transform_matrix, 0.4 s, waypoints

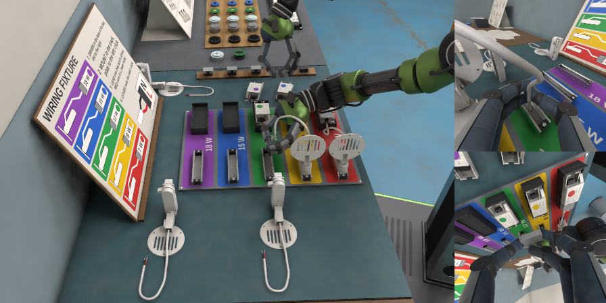R 508 47 149, -25 57 -79, -97 -15 20, 15, tips 0 -18 145, 12 24 146, -12 3 140. L 481 261 67, 31 88 -35, 94 -33 -1, 0, tips 0 -1 141, 12 -3 144, -12 -4 144. Base. Camera 331 999 764, 24 -68 -69, -95 -31 -3
right matrix: 0.004 -0.969 -0.245 0.508 -0.810 -0.147 0.567 0.047 -0.586 0.197 -0.786 0.149; gripper: 0.015; thumb: 0.000 -0.018 0.145; index: 0.012 0.024 0.146; middle: -0.012 0.003 0.140
left matrix: 0.129 0.944 0.305 0.481 0.329 -0.331 0.884 0.261 0.935 -0.014 -0.353 0.067; gripper: 0.000; thumb: 0.000 -0.001 0.141; index: 0.012 -0.003 0.144; middle: -0.012 -0.004 0.144
base: 0.000 0.000 0.000

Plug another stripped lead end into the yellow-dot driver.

right matrix: 0.004 -0.970 -0.244 0.503 -0.810 -0.146 0.568 0.058 -0.587 0.196 -0.786 0.149; gripper: 0.000; thumb: 0.000 0.000 0.138; index: 0.012 -0.004 0.135
left matrix: 0.043 0.966 0.255 0.472 0.611 -0.227 0.758 0.240 0.790 0.124 -0.600 0.084; thumb: 0.000 -0.016 0.132; index: 0.012 0.011 0.137; middle: -0.012 0.010 0.137
